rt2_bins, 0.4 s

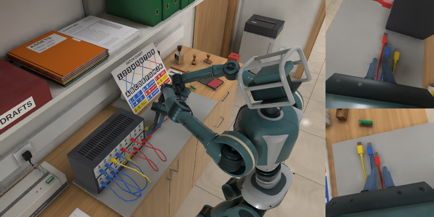R 608 -163 45, 8 -41 -91, -98 -22 1, 20. L 558 118 45, -14 53 -84, 97 23 -1, 17. Base. Camera -232 903 1150, 52 -54 -66, -73 -69 0

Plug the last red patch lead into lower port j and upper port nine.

0 129 123 116 127 129 128 210 127 130 116 129 128 128 216 128 128 128
